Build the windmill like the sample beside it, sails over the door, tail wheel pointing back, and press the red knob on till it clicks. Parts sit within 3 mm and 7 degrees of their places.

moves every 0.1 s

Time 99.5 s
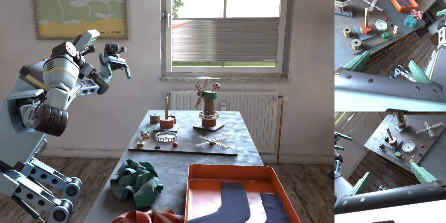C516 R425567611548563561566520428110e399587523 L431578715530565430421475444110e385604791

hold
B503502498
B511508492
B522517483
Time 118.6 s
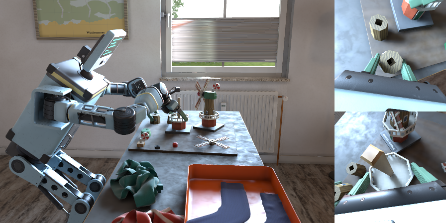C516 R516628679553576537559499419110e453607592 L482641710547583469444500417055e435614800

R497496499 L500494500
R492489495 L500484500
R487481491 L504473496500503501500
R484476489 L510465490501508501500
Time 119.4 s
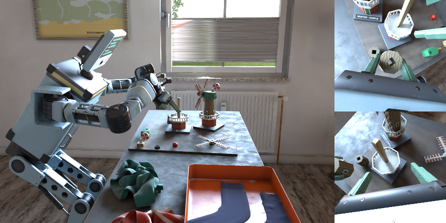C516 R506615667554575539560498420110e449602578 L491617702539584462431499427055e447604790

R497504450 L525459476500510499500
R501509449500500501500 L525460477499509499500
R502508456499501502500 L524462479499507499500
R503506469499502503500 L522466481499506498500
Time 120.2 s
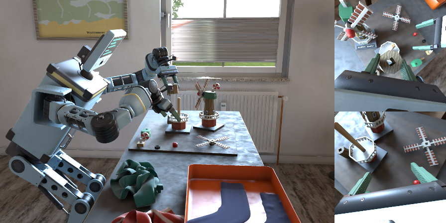C516 R506618641553576537559499419110e438605560 L507592687533583455419500441055e460591769

hold
L500500500
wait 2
L504501494
L508501487500500501500
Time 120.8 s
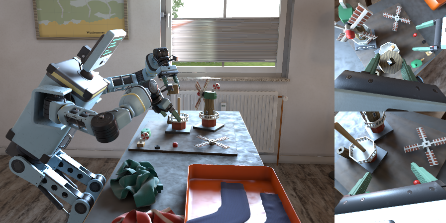C516 R506618641553576537559499419110e439605560 L508592686533583455419500441055e460591768

L513501479
L516501475500500501500
L514504478
L510505484
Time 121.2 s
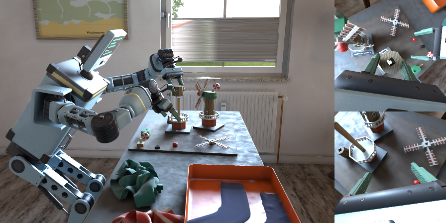C516 R506618641553576537559499419110e439605560 L514593676531584455419499441055e463589758

L505506491
L502505496
L501506498
L500507499
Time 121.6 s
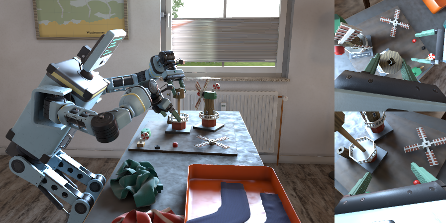C516 R506618641553576537559499419110e439605560 L515596674532583455419499441055e464590756

L500512499
L500520500
L500527500
L500531500
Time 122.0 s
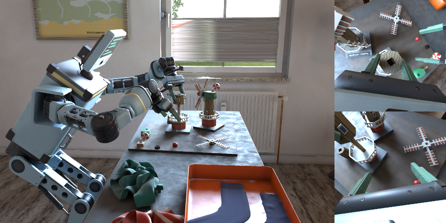C516 R506618641553576537559499419110e439605560 L515605674532583455419499441055e464595758

L499534500
L500534500
L500532500
L500528500
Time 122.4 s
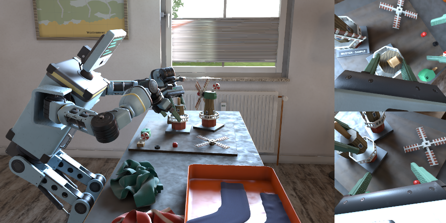C516 R506618641553576537559499419110e439605560 L515619674532583455419499441055e463604761

L500521500
L500514500
L499506500
L499502500
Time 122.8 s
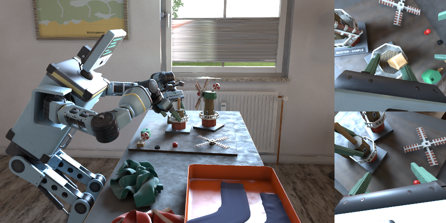C516 R506618641553576537559499419110e439605560 L515624674532583455419499441055e462607762

L500501500501500501500
hold
hold
L500502500500500501513
